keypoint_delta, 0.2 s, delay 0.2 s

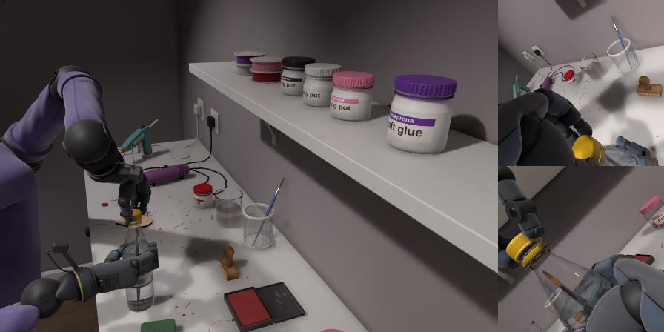R -223 499 758, 27 3 96, 96 -1 -27, 34, tips 17 17 104, 26 67 106, 7 67 106. L -225 402 740, -1 100 -2, -20 -2 -98, 22, tips 16 -21 105, 26 -58 106, 7 -58 106. Camera 622, 0 38 93, 100 -1 0

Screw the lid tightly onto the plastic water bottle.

R500500501515500495485500503t502525494i500482495m500489499 L501502499486501527513500477t502472490i500519491m500511496
